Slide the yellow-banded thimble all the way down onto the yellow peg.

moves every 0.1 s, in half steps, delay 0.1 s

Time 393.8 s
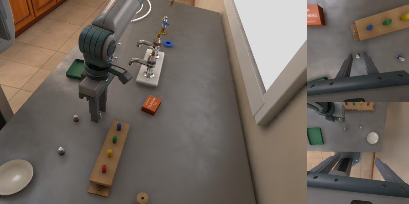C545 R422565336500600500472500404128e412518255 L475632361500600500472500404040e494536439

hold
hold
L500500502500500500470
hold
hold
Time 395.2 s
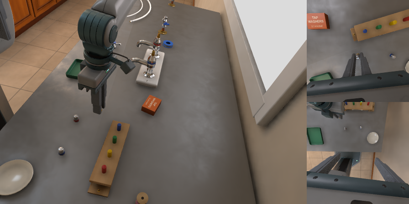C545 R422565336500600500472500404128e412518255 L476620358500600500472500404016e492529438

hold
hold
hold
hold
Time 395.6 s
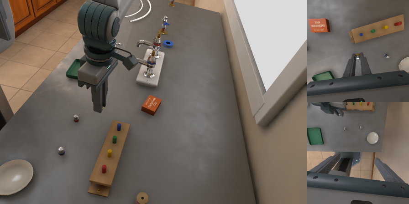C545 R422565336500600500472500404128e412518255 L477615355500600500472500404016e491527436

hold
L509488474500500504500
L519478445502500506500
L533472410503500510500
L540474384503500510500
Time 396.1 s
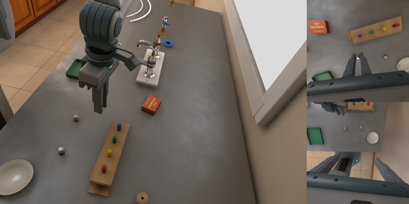C545 R422565336500600500472500404128e412518255 L478614352498600500472500404016e491527434

L547484370503500510500
L547496368501500510500e467544364
L540506388501500510500
L531510414501500510500
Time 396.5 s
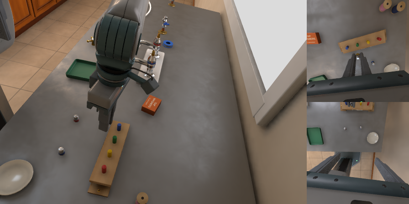C545 R422565336500600500472500404128e412518255 L485611334491600503472501404016e487532416

L517508447
hold
hold
hold
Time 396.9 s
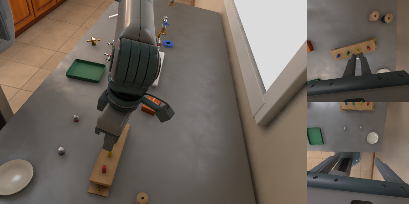C545 R422565336500600500472500404128e412517255 L489613322487599504472500404016e483537403

L500498502
hold
L500502502
L500512502
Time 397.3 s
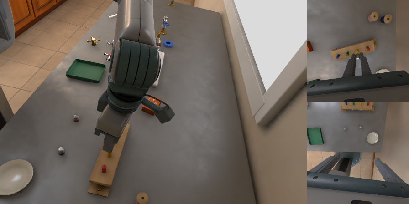C545 R422565336500600500472500404128e412517255 L489613322487599504472500404016e483538403

L500522504
L500528504
L500530502
L500528502
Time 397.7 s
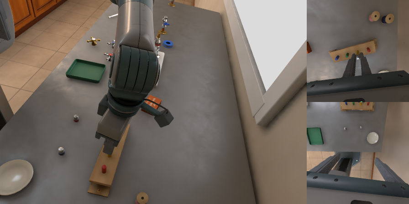C545 R422565336500600500472500404128e412518255 L489616322487599504472500404016e484539403

L500526502
L498524502
L498524504
L498522504
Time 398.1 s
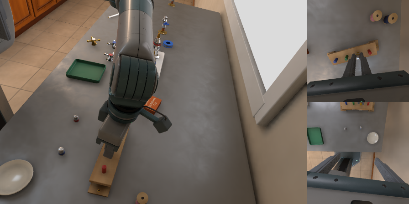C545 R422565336500600500472500404128e412518255 L489621322487599504472500404016e484542403

L498520502
hold
hold
hold
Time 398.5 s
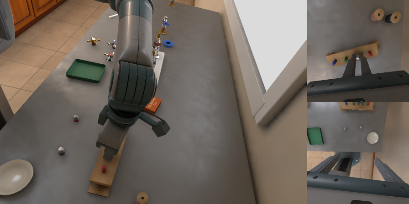C545 R422565336500600500472500404128e412517255 L489623322487599504472500404016e484544402

L500502502500500500516
hold
hold
hold
L498494504500500500508
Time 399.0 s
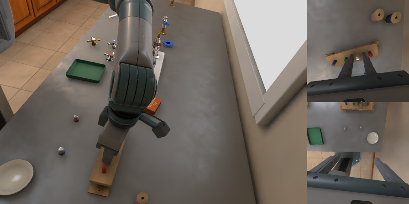C545 R422565336500600500472500404128e412518255 L489624322487599504472500404032e484544402

L498478504
L498456504
L498422502
L498396502
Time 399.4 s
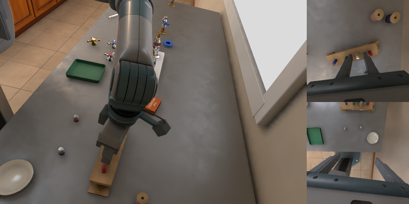C545 R422565336500600500472500404128e412517255 L489622322487599505472501404040e484543402

L498388502e484442499
L498396504e484448497
L498428504e486462495
L498460504
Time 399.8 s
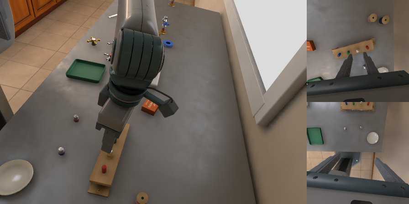C545 R422565336500600500472500404128e412517255 L489606322487599504472500404040e482534403

hold
hold
hold
hold
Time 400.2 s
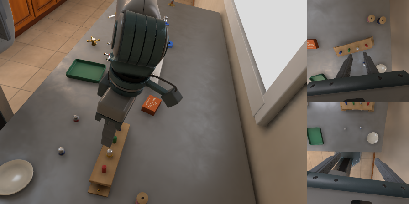C545 R422565336500600500472500404128e412518255 L489601322487599504472500404040e481531403

hold
hold
hold
hold
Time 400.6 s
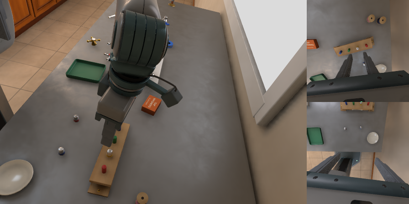C545 R422565336500600500472500404128e412517255 L489601322487599505472501404040e481531403

hold
hold
hold
hold
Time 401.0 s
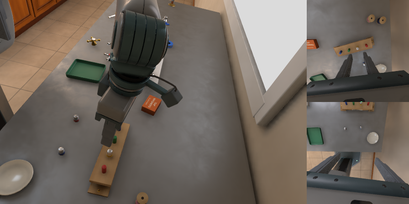C545 R422565336500600500472500404128e412517255 L489601322487599505472501404040e481531403

done
